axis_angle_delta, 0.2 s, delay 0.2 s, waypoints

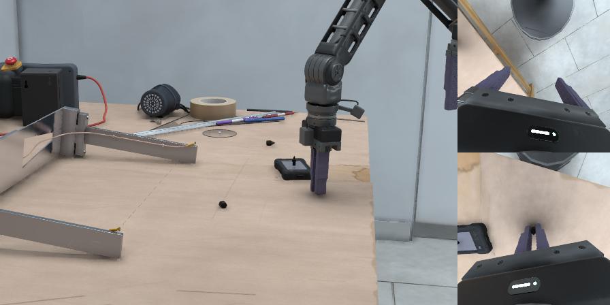R 423 -383 17, 0 0 -100, 31 95 0, 12. L 418 11 262, 0 0 -100, 0 100 0, 110. Camera 1532 817 518, -56 -79 -25, -81 58 1

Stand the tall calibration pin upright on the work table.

right position: 0.0 -0.1 0.1; rotation: -0.75 0.65 0.15 0.3; gripper: 3.6
left position: 0.0 0.1 0.0; rotation: -0.71 -0.71 0.00 0.1
